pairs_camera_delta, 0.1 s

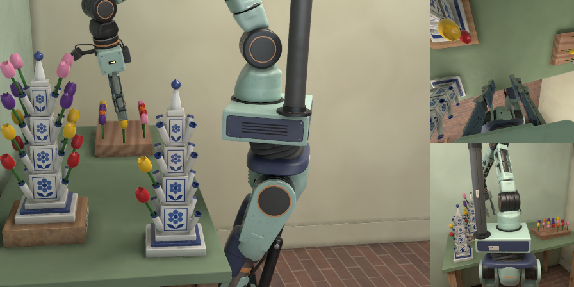R -254 -93 1539, 10 85 52, -30 -48 83, 42. Base. Camera 643, 3 -96 -29

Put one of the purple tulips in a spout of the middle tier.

position x=-15 y=-11 z=+52 rotation rx=-0.3 ry=+3.9 rz=+4.2
